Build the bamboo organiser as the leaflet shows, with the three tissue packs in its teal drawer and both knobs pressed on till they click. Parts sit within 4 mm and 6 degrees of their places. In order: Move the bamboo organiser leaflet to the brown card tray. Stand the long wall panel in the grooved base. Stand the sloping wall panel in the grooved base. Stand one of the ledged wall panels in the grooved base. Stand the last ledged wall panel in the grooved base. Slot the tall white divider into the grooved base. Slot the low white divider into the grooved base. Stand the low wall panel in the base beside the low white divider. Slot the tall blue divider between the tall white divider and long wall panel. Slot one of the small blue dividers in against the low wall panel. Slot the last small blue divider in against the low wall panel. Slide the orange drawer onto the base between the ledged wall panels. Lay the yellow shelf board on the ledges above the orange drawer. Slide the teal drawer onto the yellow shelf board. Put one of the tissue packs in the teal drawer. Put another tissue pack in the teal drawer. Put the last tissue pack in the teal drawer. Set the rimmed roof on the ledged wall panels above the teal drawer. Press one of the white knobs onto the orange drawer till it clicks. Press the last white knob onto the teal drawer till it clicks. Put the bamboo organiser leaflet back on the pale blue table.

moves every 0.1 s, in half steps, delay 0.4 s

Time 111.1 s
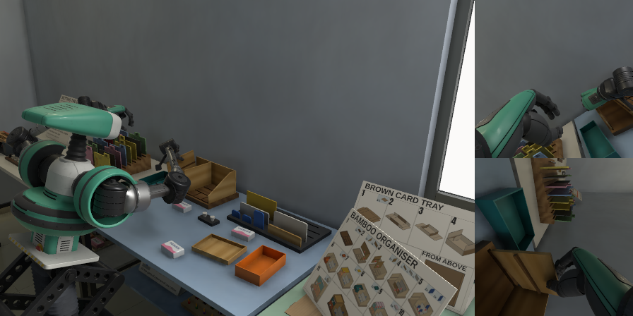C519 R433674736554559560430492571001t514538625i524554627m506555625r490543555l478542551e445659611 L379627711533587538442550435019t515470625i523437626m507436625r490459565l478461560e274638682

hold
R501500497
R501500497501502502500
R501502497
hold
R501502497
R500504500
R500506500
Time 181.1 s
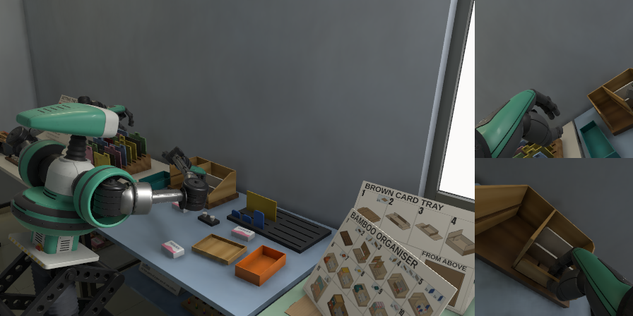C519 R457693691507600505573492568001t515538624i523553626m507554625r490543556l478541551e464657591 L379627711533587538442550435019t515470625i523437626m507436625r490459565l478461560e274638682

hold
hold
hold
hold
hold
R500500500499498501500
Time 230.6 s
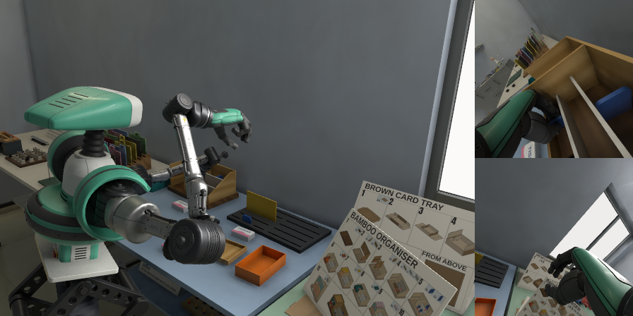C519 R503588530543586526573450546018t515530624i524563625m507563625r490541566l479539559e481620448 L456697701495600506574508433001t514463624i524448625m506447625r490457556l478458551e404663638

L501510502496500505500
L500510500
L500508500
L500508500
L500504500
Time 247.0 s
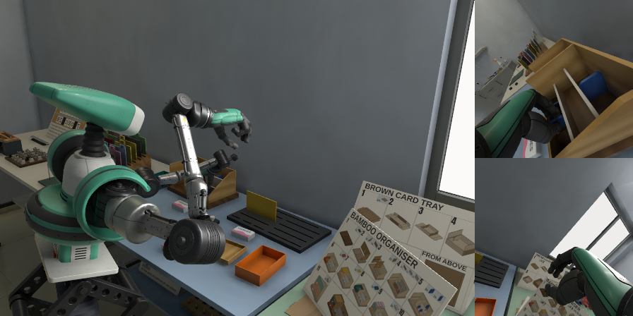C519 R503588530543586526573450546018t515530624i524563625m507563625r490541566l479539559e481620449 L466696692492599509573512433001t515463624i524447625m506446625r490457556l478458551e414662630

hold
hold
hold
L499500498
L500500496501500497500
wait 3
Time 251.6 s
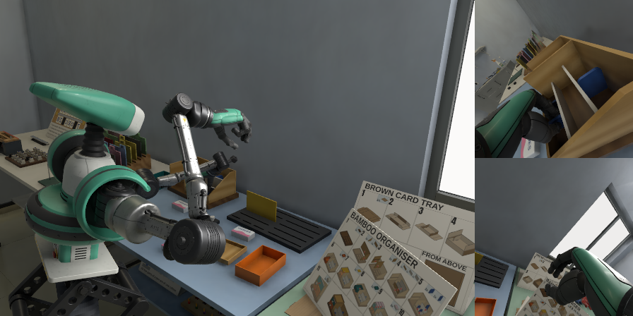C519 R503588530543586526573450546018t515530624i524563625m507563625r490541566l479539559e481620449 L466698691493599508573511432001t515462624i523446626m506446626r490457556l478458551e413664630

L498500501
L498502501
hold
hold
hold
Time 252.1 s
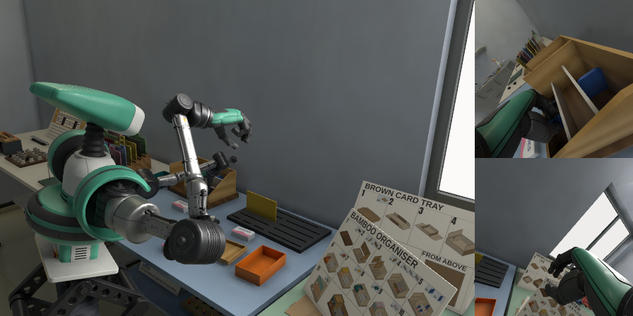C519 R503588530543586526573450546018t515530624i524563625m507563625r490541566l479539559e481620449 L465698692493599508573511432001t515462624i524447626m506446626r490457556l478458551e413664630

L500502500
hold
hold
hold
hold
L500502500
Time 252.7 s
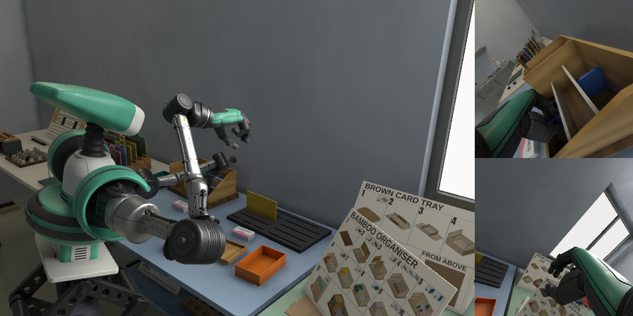C519 R503588530543586526573450546018t515530624i524563625m507563625r490541566l479539559e481620449 L465699692493599508573511432001t515462624i524447626m507446626r490457556l478458551e412664630

L500504500
L500506500498500501500
L500506500
L502506499499500503500
L502508499499500503500
hold
L501502502498500501500
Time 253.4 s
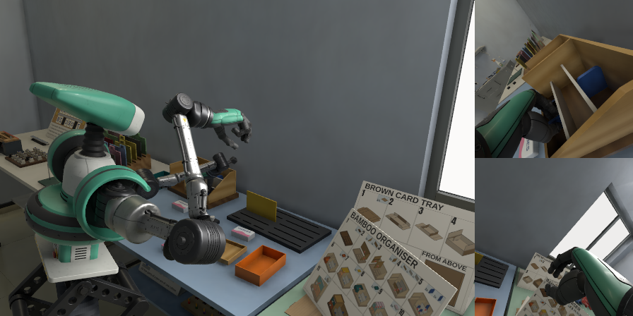C519 R503588530543586526573450546018t515530624i524563625m507563625r490541566l479539559e481620449 L465700692493599508573511432001t515462624i524447626m507446626r490457556l478458551e413664630

L500500500
L500500500
hold
Lm499507497
hold
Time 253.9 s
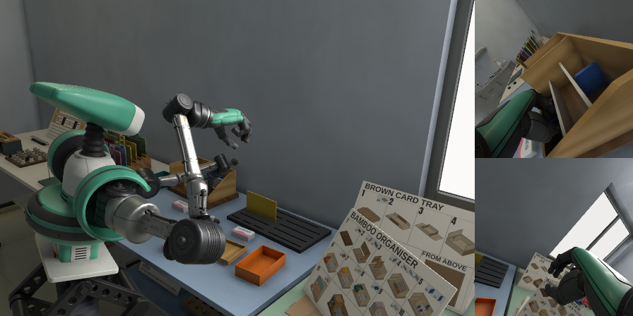C519 R503588530543586526573450546018t515530624i524563625m507563625r490541566l479539559e481620449 L466701691491599507573511432001t515462624i524447626m506446626r490457556l478458551e414663629

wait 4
L500502500
hold
hold
Lt501492497i499505498m500504498
Lt500499500i500501500m500501500
Lt500501500i500499500m500499500
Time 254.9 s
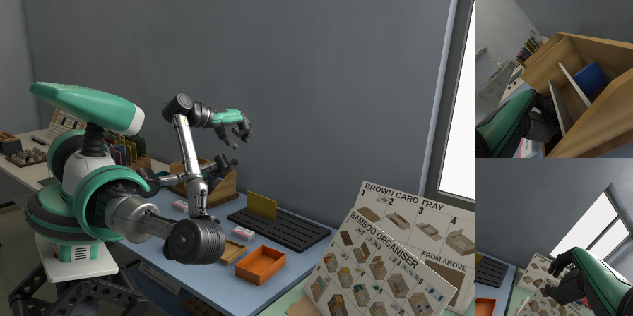C519 R503588530543586526573450546018t515530624i524563625m507563625r490541566l479539559e481620449 L466701691491599506573511432001t515462624i524447626m506446626r490457556l478458551e414662629

Lt500501500i500498500m500498500
Lt500501500i500498500m500498500
Lt500502500i500497500m500497500
Lt500507500i500491500m500492500r500501502l500501502
Lt500505500i500492500r500501504l500501503
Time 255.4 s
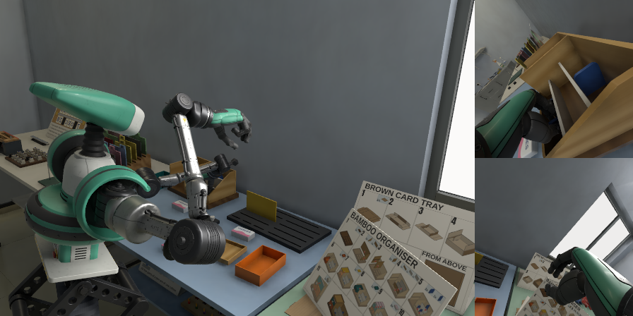C519 R503588530543586526573450546018t515530624i524563625m507563625r490541566l479539559e481620449 L466701691491599506573511432004t515464625i524446626m506445626r490457556l478458551e414662629

Li500495500r501503505l501502506
Lm500499500r500501506l500500504
Lm500500499l500500502
Lr500499503l500500502
Lr500500502
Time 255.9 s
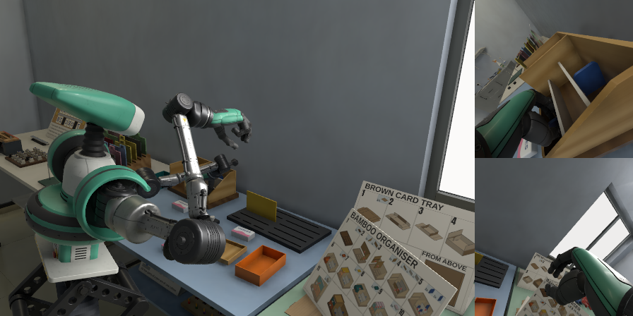C519 R503588530543586526573450546018t515530624i524563625m507563625r490541566l479539559e481620449 L466701691491599506573511432015t514469624i524439626m506439626r490458557l478459552e414662629

Lr500500502
Ll501500501
Lt500501500i500499500m500499500l501500501
L500492500t500503500i500496500m500496500
L500484500l500501501
L498470501
L499456498498502501500
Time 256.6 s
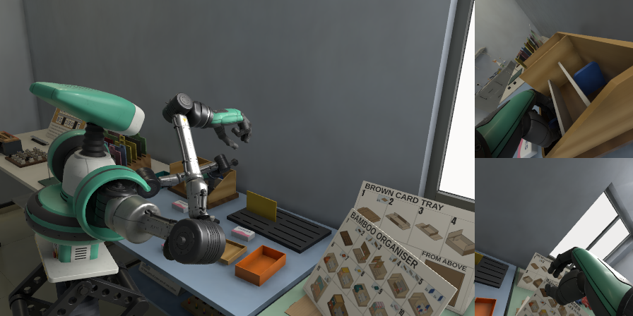C519 R503588530543586526573450546018t515530624i524563625m507563625r490541566l479539559e481620449 L466701691491599506573511432019t515470624i524437626m506436625r490460565l478460558e414662629

L499448498494510501500e504496500
L500448496488520503500e507502489
L499462494482532504500e501508490
L497474492475542506500
L497486492470548509500
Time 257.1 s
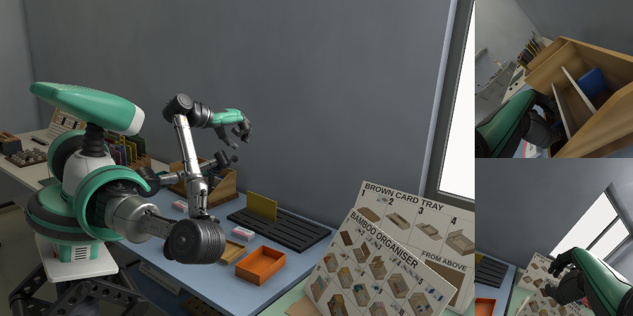C519 R503588530543586526573450546018t515530624i524563625m507563625r490541566l479539559e481620449 L466696691491599506572511432026t514473625i524433626m506432625r490460566l478461559e414662630

L496494490468552508500
L498498489468554508500
L498498489466556507500
L500498488466556507500
L498498489466556507500
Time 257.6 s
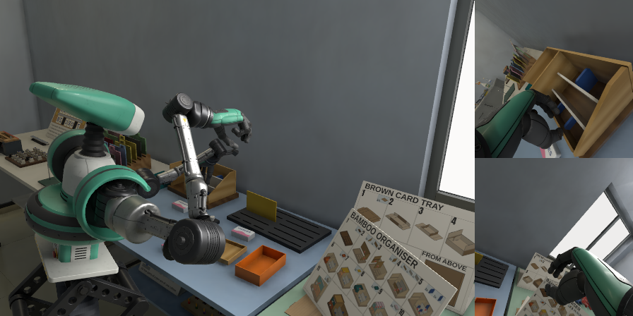C519 R503588530543586526573450546018t515530624i524563625m507563625r490541566l479539559e481620448 L465687689486599492549500413026t514473625i524433626m506432625r490460566l478461559e413663630

L500498488466556509500
L500498488466556509500
L500498488466556507500
L499498487468554506500
L499498487471556502500
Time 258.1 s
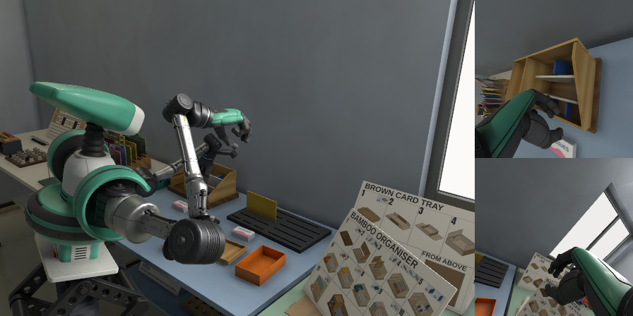C519 R503588530543586526573450546018t515530624i524563625m507563625r490541566l479539559e481620448 L465687686471592474505474404026t514473625i524433626m506432625r490460566l478461559e410663633

L499498484473558498500
L498498485474558495500
L497498483476558491500
L497496483477560489500
L497496483477560489500e480500517
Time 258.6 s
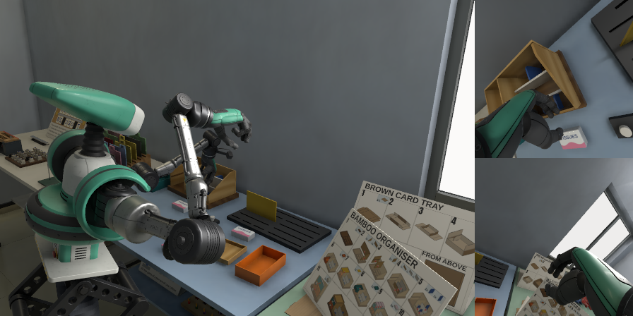C519 R503588530543586526573450546018t515530624i524563625m507563625r490541566l479539559e481620448 L464686682451581468463448423026t514473625i524433626m506432625r490460566l478461559e411659636

L497496483477560489500e476492526
L495498484476558491500e476490526
L495498484475558490500e481490523
L495496484475560490500e483486522
L495494484477560489500e483482522
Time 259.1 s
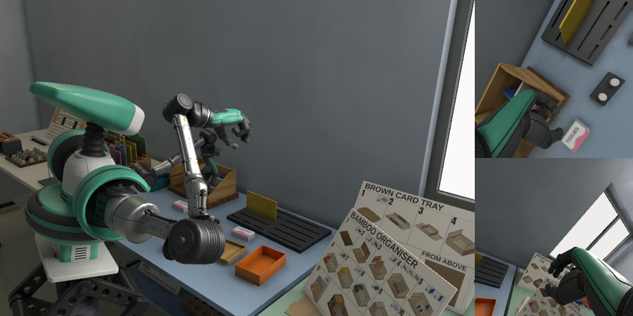C519 R503588530543586526573450546018t515530624i524563625m507563625r490541566l479539559e481620448 L463685679443579480429439465026t514473625i524433626m506432625r490460566l478461559e408660638

L494496483477558489500e485480521
L494496483475558487500e486482518
L494496483476556484500e486486518
L492496484477554479500e475492520
L491496485478552471500e463492523
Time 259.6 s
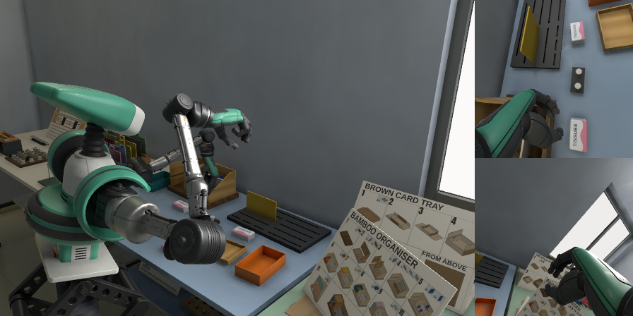C519 R503588530543586526573450546018t515530624i524563625m507563625r490541566l479539559e481620449 L462685675443582494419444518026t514473625i524433626m506432625r490460566l478461559e403656644

L489494486478548464500e453492527
L486494485479546462500e449490527
L486496485478546460500e449490527
L489498486478546460500e454486524
L490498487478546460500e467494516
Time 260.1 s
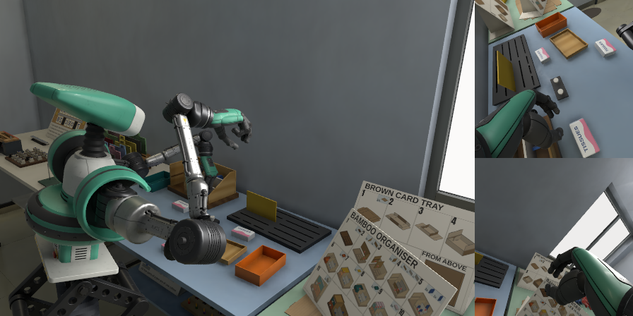C519 R503588530543586526573450546018t515530624i524563625m507563625r490541566l479539559e481620449 L461684672454589503430462561026t514473625i524433626m506432625r490460566l478461559e398653649

L490496487477546460500e480502505
L489498486477546460500e486502504
L488498488477546460500e490498504
L489500490480542463500e496494505
L493500493481536469500e502492503
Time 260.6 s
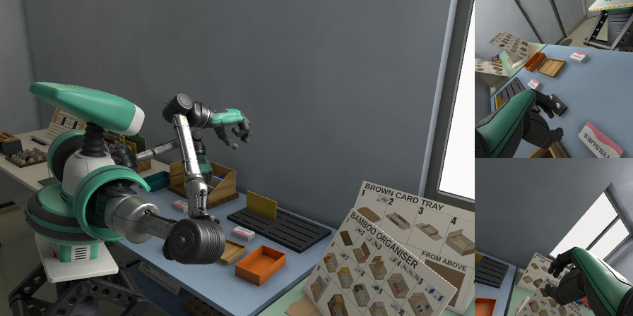C519 R503588530543586526573450546018t515530624i524563625m507563625r490541566l479539559e481620449 L460683668491600497459499591026t514473625i524433626m506432625r490460566l478461559e386651655

L496500493486528478500e504494500
L497498495491520485500e504494500
L498498497495510491500
hold
L500500500500500500500
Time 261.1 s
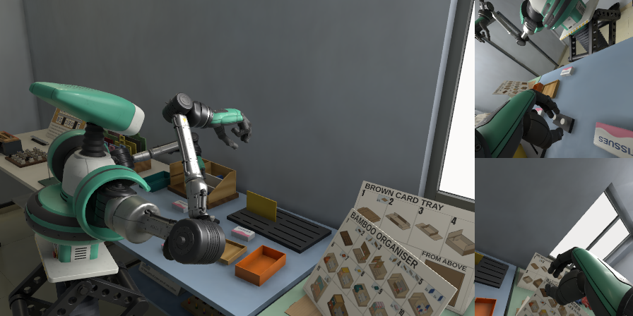C519 R503588530543586526573450546018t515530624i524563625m507563625r490541566l479539559e481620449 L459683664518596480495521598026t514473625i524433626m506432625r490460566l478461559e384650656

hold
hold
B500499497
B501496486
B502490468
B503484451
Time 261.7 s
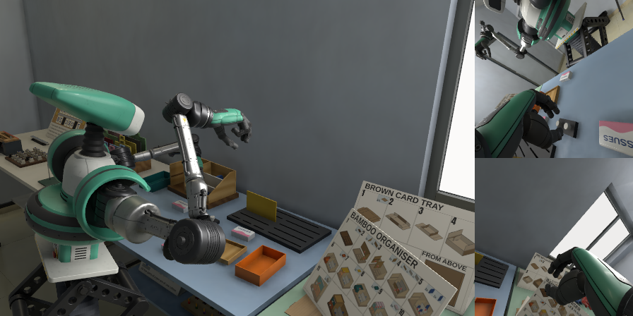C519 R503588530543586526573450546018t515530624i524563625m507563625r490541566l479539559e481620449 L459682663524593472509526596026t514473625i524433626m506432625r490460566l478461559e385650656

B504480439
B504479434
B504480435
B503483444
B502487458
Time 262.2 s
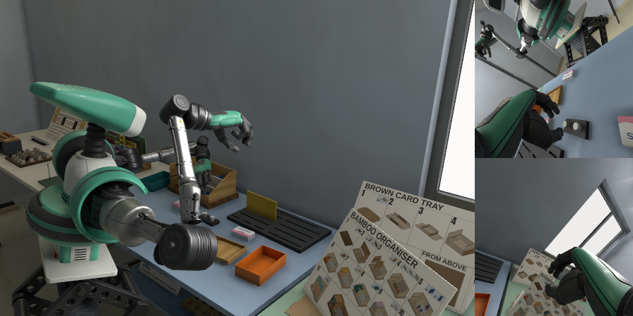C519 R504588519545586522577450540018t515530624i524563625m507563625r490541566l479539559e476620439 L470683655522593470517527595026t514473625i524433626m506432625r490460566l478461559e397650652

L497500503 B501493477
B502496485
B506496478
B510492461
B514488447
